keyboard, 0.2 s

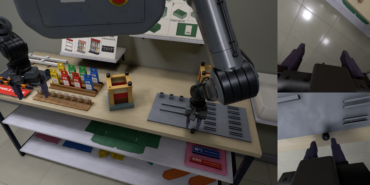R 259 720 666, 0 100 0, 96 0 -27, 37. L -446 505 645, 0 100 0, 99 0 12, 94. Base. Camera 1555, -1 61 79, 100 1 0

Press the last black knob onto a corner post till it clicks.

R> d6 f2 s4 e1
